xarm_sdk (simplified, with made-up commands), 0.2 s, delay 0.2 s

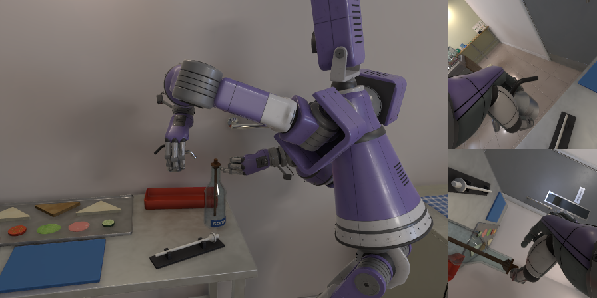R 373 116 1025, 97 12 -22, -12 99 1, 30, tips 15 15 124, 15 78 125, 6 43 74, -10 40 66. L 389 345 1103, -1 0 -100, 55 -83 0, 38, tips 15 -20 124, 22 -74 126, 3 -72 125, -13 -67 122. Base. Camera -361 1037 1522, 60 -72 -35, -77 -64 2
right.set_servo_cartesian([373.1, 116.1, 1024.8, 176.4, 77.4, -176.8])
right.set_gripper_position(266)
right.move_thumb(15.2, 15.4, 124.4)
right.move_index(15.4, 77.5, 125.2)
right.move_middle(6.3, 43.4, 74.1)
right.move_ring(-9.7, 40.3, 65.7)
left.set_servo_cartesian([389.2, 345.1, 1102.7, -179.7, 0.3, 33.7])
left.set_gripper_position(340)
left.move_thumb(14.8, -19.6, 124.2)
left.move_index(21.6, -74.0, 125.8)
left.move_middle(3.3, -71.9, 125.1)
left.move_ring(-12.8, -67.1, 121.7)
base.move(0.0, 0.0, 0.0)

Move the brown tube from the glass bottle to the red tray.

right.set_servo_cartesian([384.6, 117.3, 1043.1, 179.0, 74.0, -175.2])
right.set_gripper_position(8)
right.move_thumb(15.8, 28.7, 121.8)
right.move_index(16.4, 63.1, 122.1)
right.move_middle(6.3, 43.3, 72.1)
right.move_ring(-9.7, 40.7, 64.5)
left.set_servo_cartesian([391.6, 330.3, 1102.8, -179.7, 0.2, 51.9])
left.set_gripper_position(209)
left.move_thumb(19.6, -62.6, 107.3)
left.move_index(19.9, -45.9, 117.5)
left.move_middle(4.2, -56.0, 119.2)
left.move_ring(-12.8, -67.0, 121.7)
base.move(0.0, 0.1, 0.0)
